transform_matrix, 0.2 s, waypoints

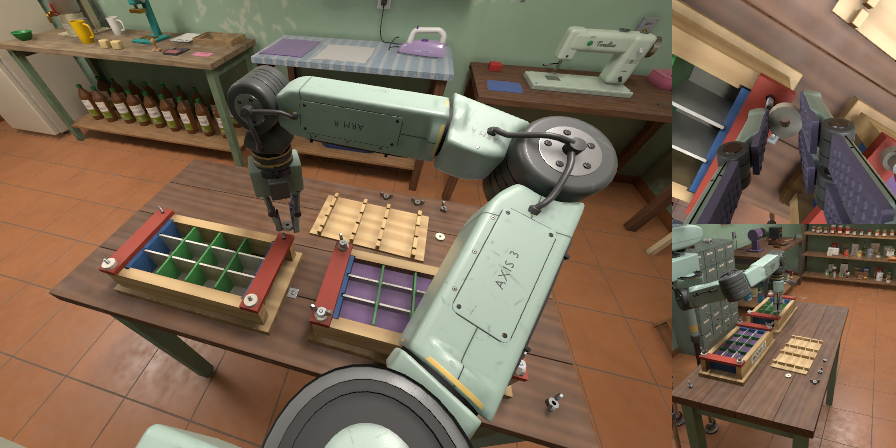R 567 220 148, 0 0 -100, 51 -86 0, 21. Base. Camera 232 22 547, 65 18 -74, 27 -96 0
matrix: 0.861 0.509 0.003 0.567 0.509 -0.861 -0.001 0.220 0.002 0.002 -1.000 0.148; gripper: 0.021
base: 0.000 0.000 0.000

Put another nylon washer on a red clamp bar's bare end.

matrix: 0.861 0.509 0.003 0.563 0.509 -0.861 0.006 0.232 0.006 -0.004 -1.000 0.138; gripper: 0.013
